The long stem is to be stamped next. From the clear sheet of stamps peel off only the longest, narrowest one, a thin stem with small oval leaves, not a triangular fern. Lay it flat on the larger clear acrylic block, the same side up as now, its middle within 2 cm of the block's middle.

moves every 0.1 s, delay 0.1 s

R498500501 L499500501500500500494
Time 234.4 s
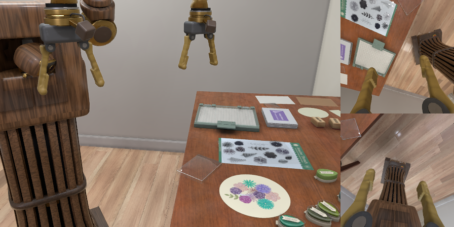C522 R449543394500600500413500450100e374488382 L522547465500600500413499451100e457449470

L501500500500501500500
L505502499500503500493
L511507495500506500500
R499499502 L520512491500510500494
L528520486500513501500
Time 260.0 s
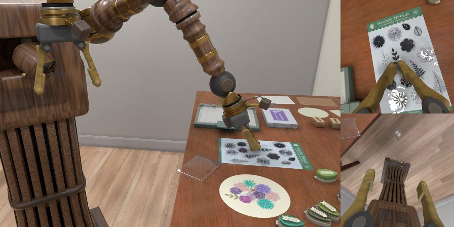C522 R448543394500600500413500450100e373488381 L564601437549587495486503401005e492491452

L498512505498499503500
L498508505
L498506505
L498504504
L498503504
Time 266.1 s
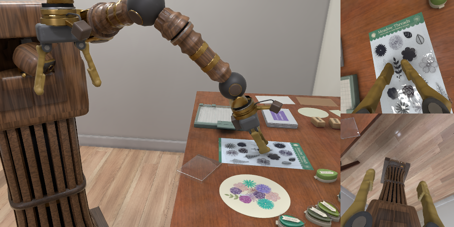C522 R448543394500600500413500450100e373488381 L569600435550587504486513402019e484502440

hold
L500512504504499501505
L500512503507499500492
L500511503509499500500
L500511502510500499500
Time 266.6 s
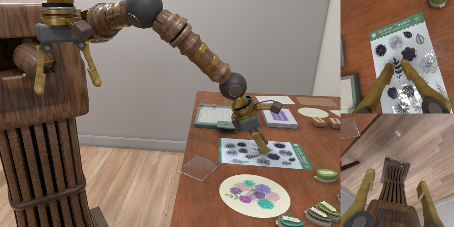C522 R448543394500600500413500450100e373488381 L569600435549587507486515402018e482504438

L500512502509500499500
L500512502508500499500
hold
L500512503503500500500
hold
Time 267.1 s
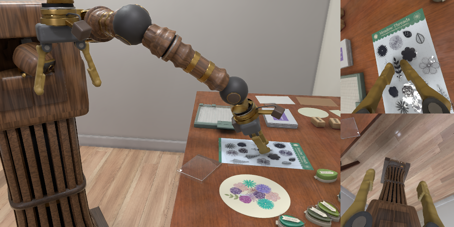C522 R448543394500600500413500450100e373488381 L569600434551584518487528405016e476512433

L500513503500500501500
hold
hold
L500511503502500501492
L499509502505500500500
L499508502506500500500
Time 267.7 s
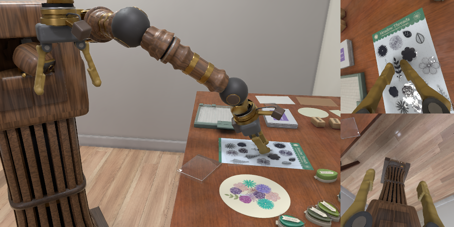C522 R448543394500600500413500450100e373488381 L569600434551583520487530406015e475514433

L501505504506500499505
hold
hold
hold
hold
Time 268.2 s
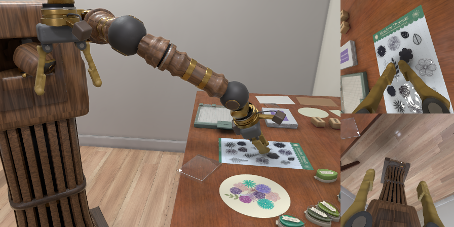C522 R448543393500600500413500450100e373488381 L569600434552582526487537408008e473518431

R499500501 L499500502
hold
hold
hold
hold
